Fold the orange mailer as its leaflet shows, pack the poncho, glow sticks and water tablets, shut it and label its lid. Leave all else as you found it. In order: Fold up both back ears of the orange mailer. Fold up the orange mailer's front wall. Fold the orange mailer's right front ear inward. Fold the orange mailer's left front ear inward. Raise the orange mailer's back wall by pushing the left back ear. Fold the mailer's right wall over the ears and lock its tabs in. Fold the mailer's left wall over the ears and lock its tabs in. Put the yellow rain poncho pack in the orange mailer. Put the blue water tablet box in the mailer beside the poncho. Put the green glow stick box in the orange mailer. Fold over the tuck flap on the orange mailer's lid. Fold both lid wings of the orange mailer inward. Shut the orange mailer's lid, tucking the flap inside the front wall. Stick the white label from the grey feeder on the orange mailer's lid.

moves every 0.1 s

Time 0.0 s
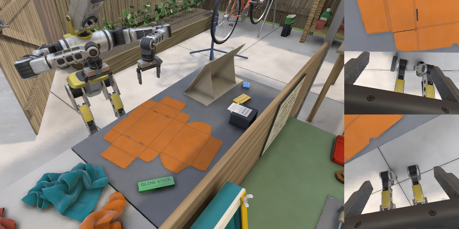C540 R411669502500600500420500441110e343625479 L472674534500600500420500440110e492629602

hold
R500498500 L500498500
R500492500e500492500 L500492500e500492500
R500484500e500484500 L500484500e500484500
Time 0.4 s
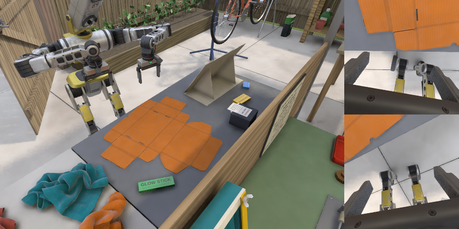C540 R411666502500600500420500441110e343623479 L472672534500600500420500440110e492627602

R500478500e500479500 L500478500e500479500
R500474500e500477501 L500474500e500477500
R500476500e500478501 L500476500e500478499
R500480500e500480500 L500480500e500480500
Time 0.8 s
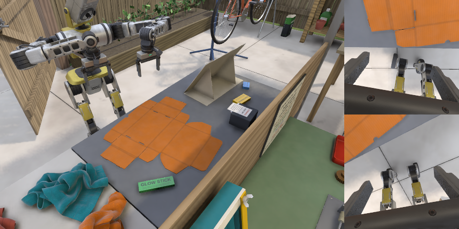C540 R411656502500600500420500441110e343614479 L472662534500600500420500440110e492618602

R500482500e500481500 L500482500e500481500
R500482500e500482500 L500482500e500482500
R500482500e500482500 L500482500e500482500
R500482500e500482500 L500482500e500482500
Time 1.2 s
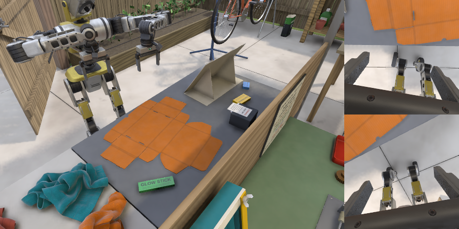C540 R411648502500600500420500441110e343605479 L472654534500600500420500440110e492610602

R500483500e500482500 L500483500e500482500
R500483500e500482500 L500483500e500482500
R500487500e500484499 L500487500e501484500
R500494500e500490499 L500494500e501491501
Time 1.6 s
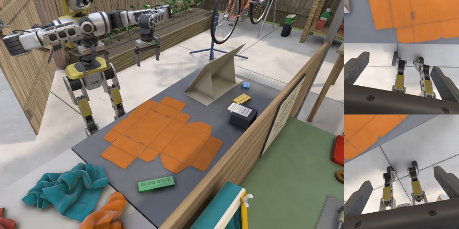C540 R411641502500600500420500440110e343598479 L472647534500600500420500440110e492602602

hold
L500500500
R500499500
hold
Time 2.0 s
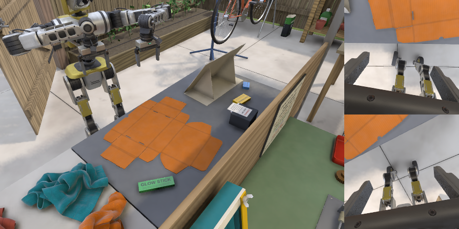C540 R411641502500600500420500440110e343597479 L472647534500600500420500440110e492601602

L501498501500499499463
L507488506497491495500
L514476512494483490460
L517470516493479488464
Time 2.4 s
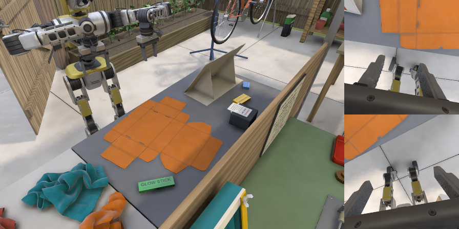C540 R411641502500600500420500441110e343597479 L475641536508600496428503430059e492599606

L518469516493478487460
L518469516493478487464
L517470516493479488500
L511480511496486492500
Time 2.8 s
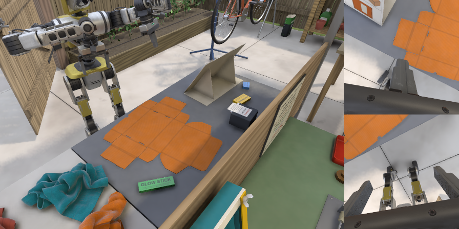C540 R411641502500600500420500441110e343597479 L483628544529595491456505410000e491594614

L504493503499495497500
hold
L500501499500500500500
hold
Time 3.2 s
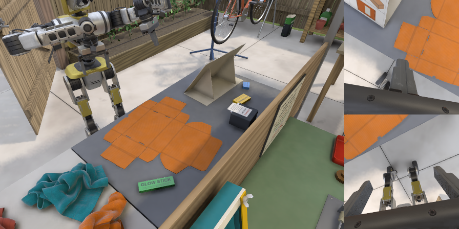C540 R411641502500600500420500441110e343597479 L484626544532594491460505408000e491593614

hold
B507500504
B520500513
B535501522
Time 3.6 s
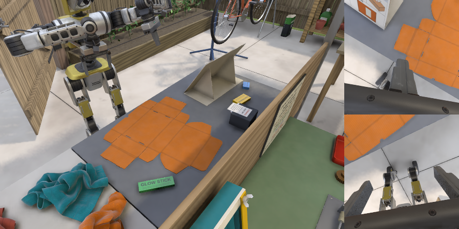C540 R414640500500600500421500439110e347597476 L486626544532594491462505408000e493593613

B547501530
R502501499 L502501500 B554502535
B558502537
B557502537
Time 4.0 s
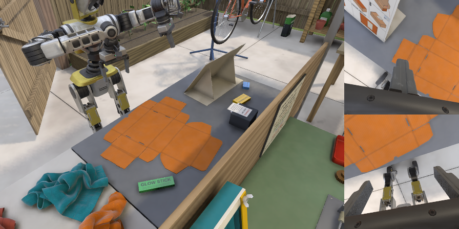C540 R442641486500600500428500430110e374597457 L508626538533594495473505404000e505593609

B552502534
B543501528
B531500520
B517500511
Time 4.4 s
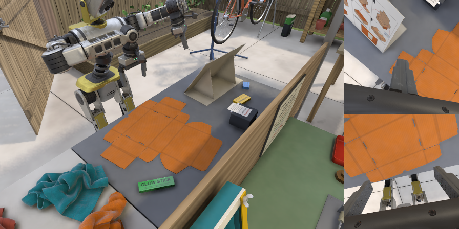C540 R461641478500600500434500425110e398597442 L523626535533595498480505402000e515593605

L498499500
hold
hold
hold
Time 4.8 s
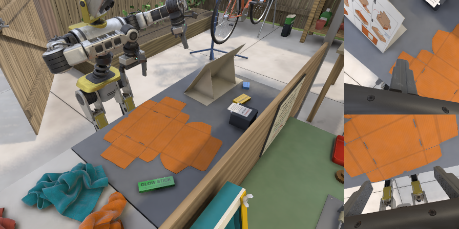C540 R460641479500600500434500425110e400597442 L523626535533594498480505402000e516593605

hold
hold
hold
R505501511508504499460 L501522493500502502500
R511501523516510498460 L503544485501504504500
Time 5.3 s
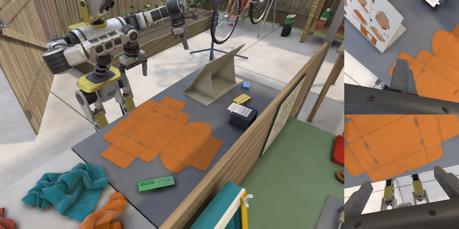C540 R461641481501600505432504427106e400598442 L523630534532595498479505402000e516595605

R517498532524515498460 L504552482502506506500
R521494538529519498460 L503551483502507506500
R524488538531522499460 L503551484501507507500e504517489
R526482535532523500464 L503551485501508508500
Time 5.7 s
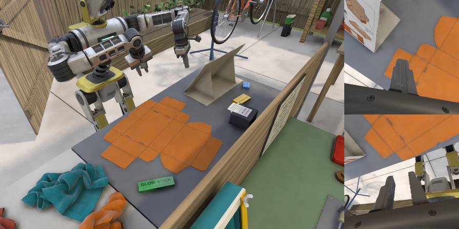C540 R471638496510590542416531455026e402606441 L525653526522597498469505405000e519603599

R529476529533523501500e502517499 L502551485502508508500
R531472523533524503500e500514499 L502551485502509508500
R533470515533525505500 L501551484501509508500
R534468508533525506500 L501551484501508507500
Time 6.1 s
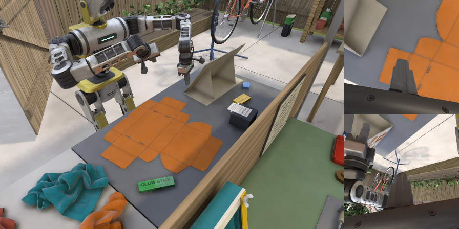C540 R484627506529561574407536507000e403613441 L525676520510600499457503410000e520613592

R536466500533525507500 L501550484501508506500
R537468492534525508500 L500550484501507506500e497523479
R538469483534525509500 L500551486500505504500e496521478
R538471475534525510500 L500548489500503502500
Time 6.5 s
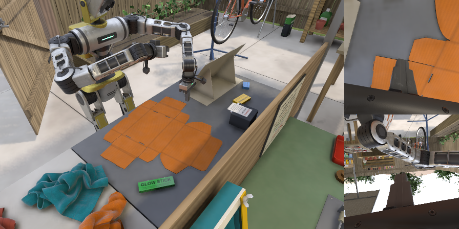C540 R500612503554526580416509554000e404619441 L526698513501600500448501415000e519623582

R537475467534525511500 L500529495
R536479460535525511500 L500509498
R533485453535525511500 L500500500499500500500
R531492447535524511500
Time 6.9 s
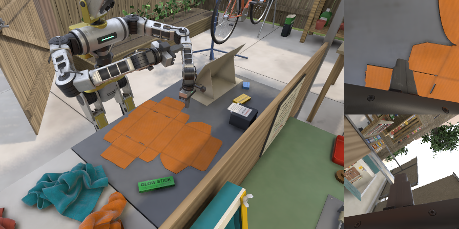C540 R516603485580499560444462573000e403622441 L525706512500600500446500416000e518627579

R528499442536524512500
R524506439536525512500
R519513436536525512500
R514521435536524512500
